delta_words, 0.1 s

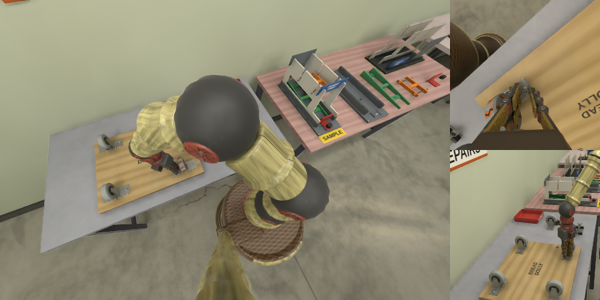R -262 737 238, 6 100 4, -97 5 23, 21. Camera 800, 0 90 43, 100 0 0

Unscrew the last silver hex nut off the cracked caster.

R left 1 down 2 away 1 tipaway 2 cw 30 tipleft 1 open 1
